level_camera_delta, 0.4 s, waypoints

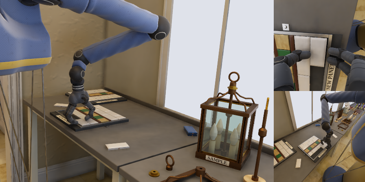R -269 526 1505, 9 99 6, -78 11 -62, 47, tips 0 -36 159, 15 34 160, -15 34 160. Base. Camera 553, 1 22 98, 100 -6 0

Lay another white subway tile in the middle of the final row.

R502485498500496500501t500500500i500500500m500500500 B500500500
